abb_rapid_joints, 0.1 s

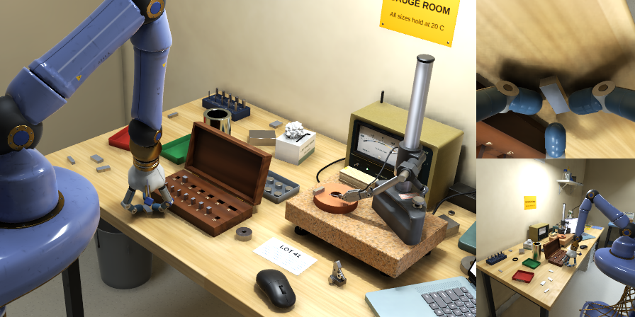R joints 10 49 14 130 -15 -7 -100, 421 75 7, 15 22 -96, -41 90 13, 25, tips 0 -21 133, 18 10 132, -18 10 132. Torso joints 572. Base. Camera -467 -1067 942, 64 60 -48, 70 -71 3
MoveAbsJ [9.9,49.1,14.3,130.1,-15.1,-7.3,-99.9], vmax, fine, tool0;
g_MoveTo 25.3;
Set_thumb [0.0,-20.7,132.8];
Set_index [18.0,10.1,132.5];
Set_middle [-17.9,10.2,132.4];
Set_torso [572.4];
Set_base [0.0,0.0,0.0];

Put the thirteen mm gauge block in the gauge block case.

MoveAbsJ [9.5,49.5,13.9,130.0,-15.1,-7.8,-99.9], vmax, fine, tool0;
g_MoveTo 25.2;
Set_thumb [0.0,-20.8,132.9];
Set_index [17.5,9.7,132.4];
Set_middle [-17.5,9.8,132.3];
Set_base [-0.1,-0.2,0.0];
